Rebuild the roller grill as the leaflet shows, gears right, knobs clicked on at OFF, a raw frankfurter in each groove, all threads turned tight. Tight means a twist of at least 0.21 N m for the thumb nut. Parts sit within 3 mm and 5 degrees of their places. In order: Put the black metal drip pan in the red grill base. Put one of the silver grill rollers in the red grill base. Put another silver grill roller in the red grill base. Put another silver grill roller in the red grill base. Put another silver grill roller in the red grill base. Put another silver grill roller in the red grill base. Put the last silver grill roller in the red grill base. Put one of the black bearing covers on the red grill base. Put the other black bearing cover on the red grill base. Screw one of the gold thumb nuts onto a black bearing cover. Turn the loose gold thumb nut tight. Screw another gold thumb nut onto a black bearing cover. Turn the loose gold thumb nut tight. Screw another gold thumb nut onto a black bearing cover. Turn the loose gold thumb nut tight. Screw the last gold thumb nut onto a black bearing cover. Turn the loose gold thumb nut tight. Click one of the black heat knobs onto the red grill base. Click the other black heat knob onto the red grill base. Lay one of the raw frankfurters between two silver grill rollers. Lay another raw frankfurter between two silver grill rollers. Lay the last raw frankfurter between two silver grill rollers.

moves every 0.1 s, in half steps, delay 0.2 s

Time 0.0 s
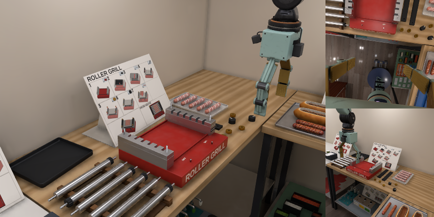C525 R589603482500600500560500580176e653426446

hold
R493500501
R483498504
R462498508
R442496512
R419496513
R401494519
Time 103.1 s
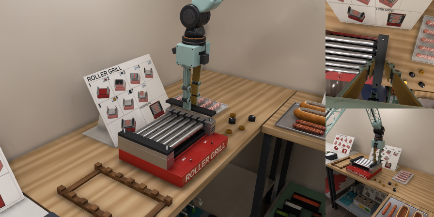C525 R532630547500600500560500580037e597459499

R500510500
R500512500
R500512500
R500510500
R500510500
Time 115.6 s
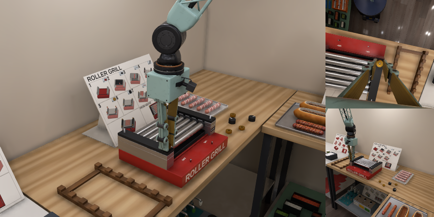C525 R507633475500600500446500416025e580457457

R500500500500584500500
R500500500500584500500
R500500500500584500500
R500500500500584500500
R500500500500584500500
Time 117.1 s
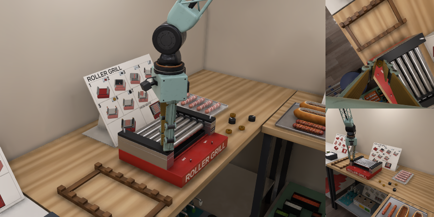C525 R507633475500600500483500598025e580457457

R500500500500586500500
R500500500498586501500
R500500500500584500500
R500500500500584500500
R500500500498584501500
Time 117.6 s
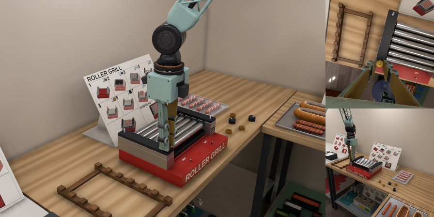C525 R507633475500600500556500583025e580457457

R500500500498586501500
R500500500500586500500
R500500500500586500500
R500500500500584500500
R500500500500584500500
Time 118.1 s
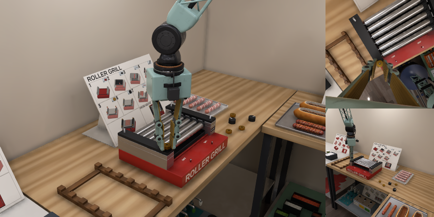C525 R507633475500600500598500519025e580457457

R500500500500584500500
R500500500498584501500
R500500500500584500500
R500500500500586500500
R500500500500586500500
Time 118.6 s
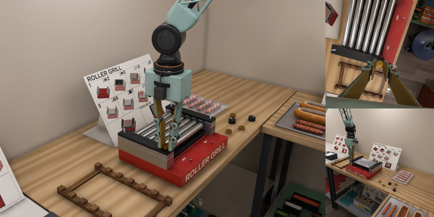C525 R507633475500600500584500446025e580457457

R501500502498584501500
R500500500500584500500
R500500500500584500510
R500500500500566500509
R500500500500532500500
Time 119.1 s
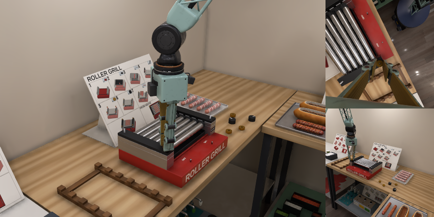C525 R507633475500600500522500402025e580457457

R500500500
hold
hold
hold
R500500500500466500500
R500500500500430500500
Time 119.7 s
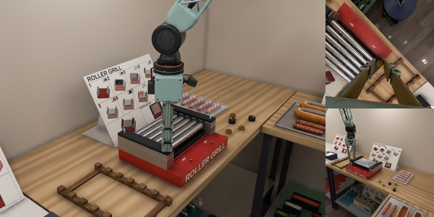C525 R507633475500600500500500400034e580457457

R500500500500414500500
R500500500500414500500
R500500500500414500500
R500500500500414500500
R500500500500414500500
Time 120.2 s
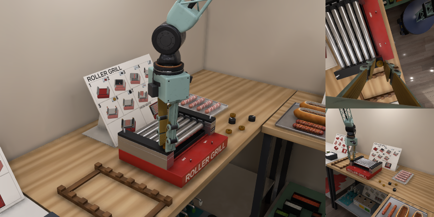C525 R507633475500600500553500415034e580457457

R500500500500416500500
R500500500500416500500
R500500500500414500500
R500500500500414500500
R500500500500414500500
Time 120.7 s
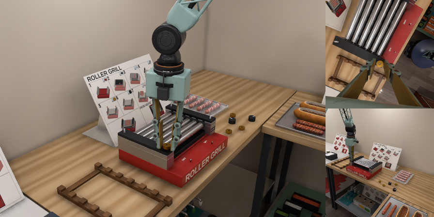C525 R507633475500600500597500477034e580457457

R500500500500416500500
R500500500500416500500
R500500500500416500500
R500500500500414500500
R500500500500414500500
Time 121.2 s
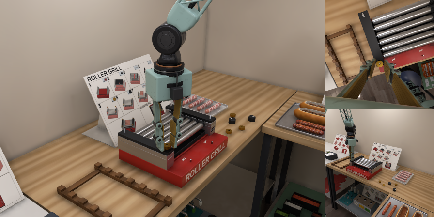C525 R507633475500600500585500552034e580457457

R500500500500414500500
R500500500500414500500
R500500500500414500500
R500500500500416500500
R500500500500416500500
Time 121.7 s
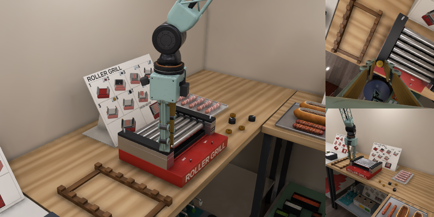C525 R507633475500600500523500597034e580457457

R500500500500414500500
R500500500500414500500
R500500500500416500500
R500500500501416502500
R500500500501414502500
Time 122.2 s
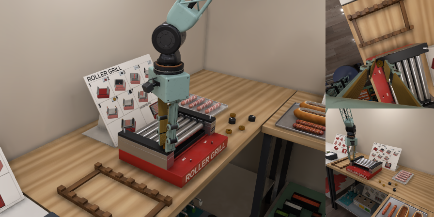C525 R507633475500600499448500585034e580457457

R500500500500414500500
R500500500500414500500
R500500500500416500500
R502498499500416500500
R500500500500414500500
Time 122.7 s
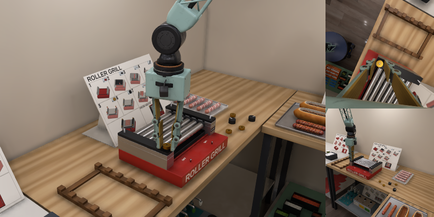C525 R507633475500600500405500532034e580457457

R500500500500414500500
R500500500500414500500
R500500500500418500466
R500500500500442500500
hold
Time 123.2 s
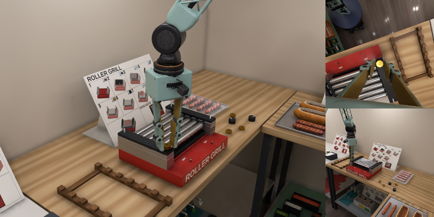C525 R507633475500600500414500449034e580457457

hold
hold
hold
R500500500500502500500
R500500500500528500500
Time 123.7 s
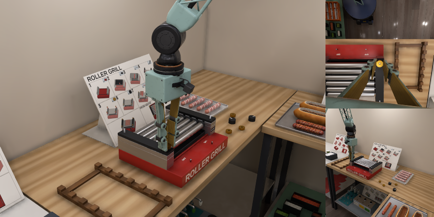C525 R507633475500600500430500429025e580457457

R500500500500562500500
R500500500500582500500
R500500500500586500500
R500500500500584500500
R500500500500584500500
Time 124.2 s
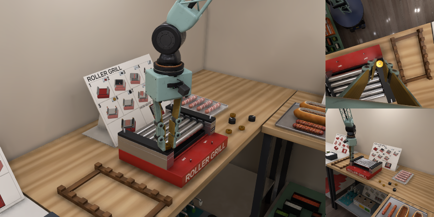C525 R507633475500600500409500459025e580457457

R500500500500584500500
R500500500500586500500
R500500500500586500500
R500500500500586500500
R500500500500584500500
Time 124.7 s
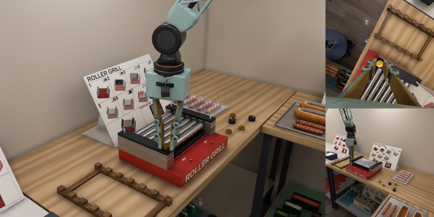C525 R507633475500600500406500535025e580457457

R500500500500584500500
R500500500500586500500
R500502500500586500500
R500502500500586500500
R500502500500586500500
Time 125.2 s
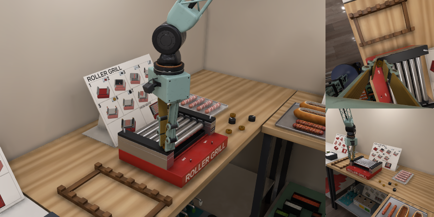C525 R507633475500600500458500591025e580457457

R500502500500586500500
R500502500500586500500
R500502500500586500500
R500502500500586500500
R500502500500584500500
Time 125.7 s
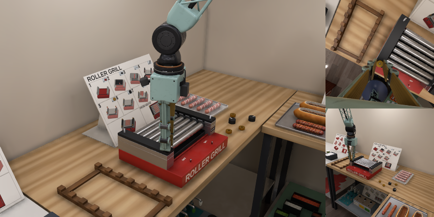C525 R507633475500600500534500594025e580457457

R500500500500584500500
R500500500500586500500
R500500500500586500500
R500500500498586501500
R500500500498586501500
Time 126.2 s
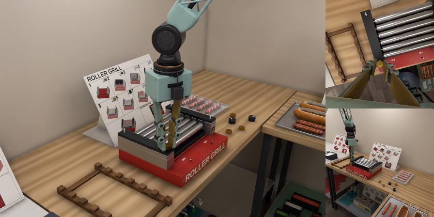C525 R507633475500600500587500550025e580457457

R500500500500586500500
R500500500500586500500
R500500500500586500500
R500500500500584500500
R500500500500584500500
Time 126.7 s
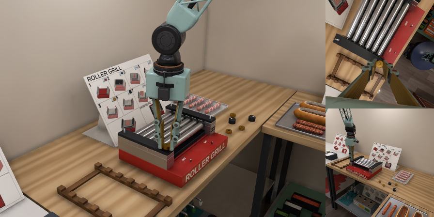C525 R507633475500600500597500474025e580457457

R500500500498586501500
R500500500500586500500
R500500500500586500500
R500500500500586500510
R500500500500564500509
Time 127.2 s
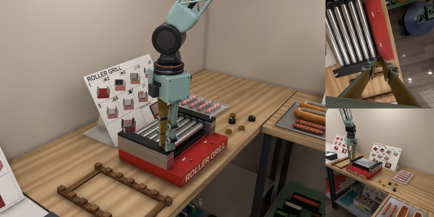C525 R507633475500600500544500410025e579457457

R500500500500530500500
hold
hold
hold
R500500500500464500500
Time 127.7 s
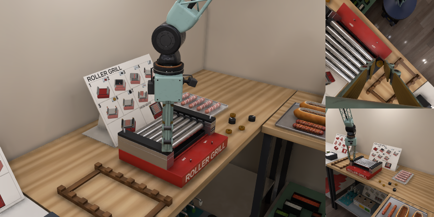C525 R507633475500600500500500400034e579457457

R500500500500430500500
R500500500500414500500
R500500500500414500500
R500500500500414500500
R500500500500414500500
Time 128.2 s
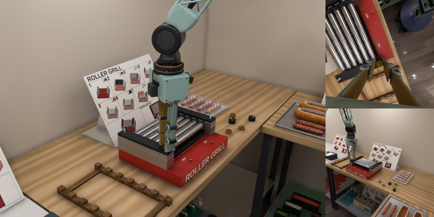C525 R507633475500600500546500411034e580457457

R500500500500414500500
R500502500500414500500
R500502500500414500500
R500500500500416500500
R500500500500416500500
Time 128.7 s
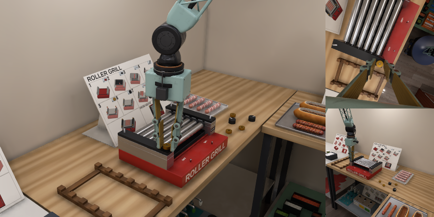C525 R507634475500600500595500470034e580457457

R500500500500414500500
R500500500500414500500
R500500500500414500500
R500500500500416500500
R500502500500416500500
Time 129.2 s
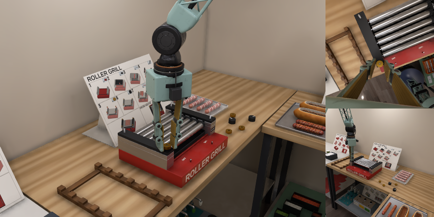C525 R507634475500600500592500539034e580457457

R500500500500414500500
R500500500500414500500
R500500500500414500500
R500500500500416500500
R500500500500416500500
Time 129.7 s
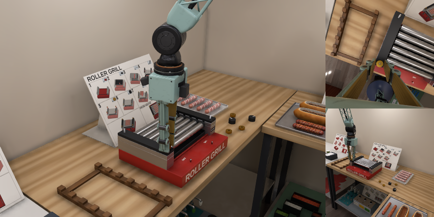C525 R507634475500600500531500595034e580457457

R500500500500416500500
R500500500500414500500
R500500500500414500500
R500500500500414500500
R500500500500414500500
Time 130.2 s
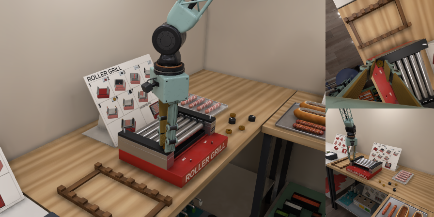C525 R507634475500600500455500589034e579457457

R500500500500414500500
R500500500500416500500
R500500500500416500500
R500500500501414502500
R500500500501414502500
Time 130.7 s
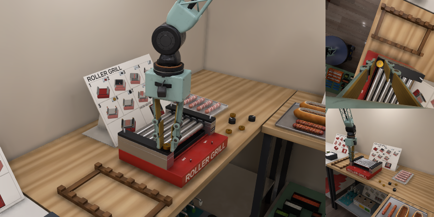C525 R507634475500600500405500532034e579457457

R500500500500414500500
R500500500500416500500
R500500500500416500500
R500498500500416500466
R500500500500442500500
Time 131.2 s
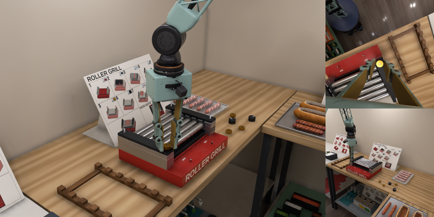C525 R507634475500600500410500456034e579457457

R500500500500476500500
R500500500
hold
hold
R500500500500504500500
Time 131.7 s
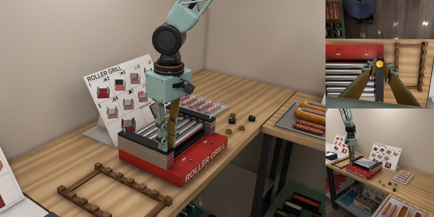C525 R507634475500600500430500429025e580457457

R500500500500528500500
R500500500500560500500
R500500500500582500500
R500500500500586500500
R500500500500586500500
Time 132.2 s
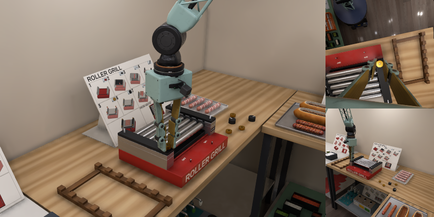C525 R507634475500600500417500445025e580457457

R500500500500586500500
R500500500500586500500
R500500500500584500500
R500500500500586500500
R500500500500586500500
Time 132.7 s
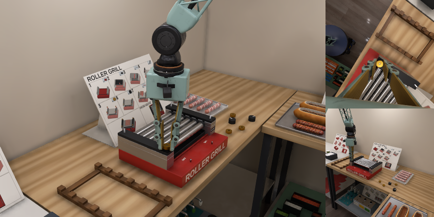C525 R507634475500600500404500528025e579457457

R500500500500586500500
R500500500500586500500
R500500500500586500500
R500500500500584500500
R500500500500584500500
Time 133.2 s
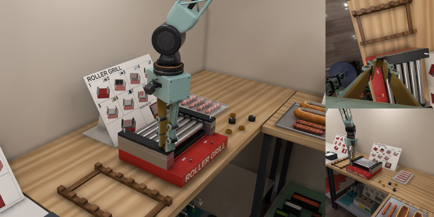C525 R507634475500600500452500588025e579457457

R500500500500586500500
R500500500500586500500
R500502500500586500500
R500500500500586500500
R500500500500586500500
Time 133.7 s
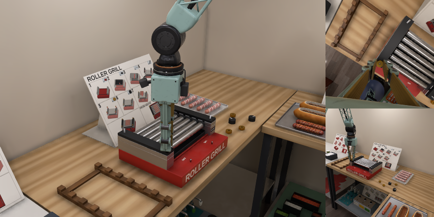C525 R507634475500600500527500596025e579458457

R500500500500584500500
R500500500500584500500
R500500500500586500500
R500500500500586500500
R500500500500586500500
